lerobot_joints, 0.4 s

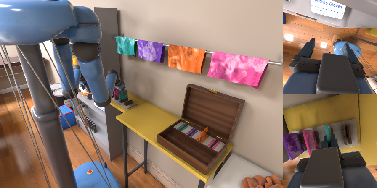R joints -50 19 88 -17 -88 42, 476 146 79, 42 4 -91, 9 -100 0, 12. L joints 60 -9 119 12 -100 -47, 281 479 52, 25 5 -97, 18 -98 0, 94. Torso joints 755. Base. Camera -179 -928 693, 56 70 -44, 79 -62 1
{"right_j1.pos": -49.5, "right_j2.pos": 18.5, "right_j3.pos": 88.0, "right_j4.pos": -17.2, "right_j5.pos": -88.4, "right_j6.pos": 42.2, "right_grip.pos": 13, "left_j1.pos": 60.3, "left_j2.pos": -9.0, "left_j3.pos": 118.9, "left_j4.pos": 11.6, "left_j5.pos": -99.9, "left_j6.pos": -47.1, "left_grip.pos": 100, "t1.pos": 755.0, "forward.pos": 0.0, "left.pos": 0.0, "turn_left.pos": 0.0}

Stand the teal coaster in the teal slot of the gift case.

{"right_j1.pos": -48.0, "right_j2.pos": 18.8, "right_j3.pos": 96.2, "right_j4.pos": -16.8, "right_j5.pos": -96.1, "right_j6.pos": 38.4, "right_grip.pos": 0, "left_j1.pos": 60.3, "left_j2.pos": -9.0, "left_j3.pos": 119.0, "left_j4.pos": 11.5, "left_j5.pos": -99.9, "left_j6.pos": -47.0, "left_grip.pos": 100, "t1.pos": 755.1, "forward.pos": 0.0, "left.pos": -0.2, "turn_left.pos": 0.0}
